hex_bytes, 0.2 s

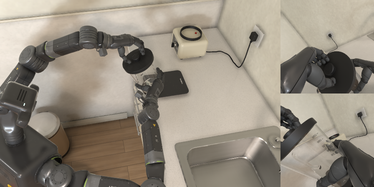R 30 826 776, -42 29 86, 80 -34 50, 96, tips 13 -9 123, 19 114 118, 2 112 122, -14 110 120, -28 108 100. L -20 701 786, 45 89 4, -81 43 -39, 53, tips 15 -13 125, 21 -80 125, 4 -81 125, -12 -81 122, -27 -84 109. Camera 970, 0 77 64, 100 0 0

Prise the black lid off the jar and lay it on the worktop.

8008008008008008000958008008008008008008008008008008008008008008008007FF8068008008007807FF7D88008008287FC8008237FA8018318007FF822802
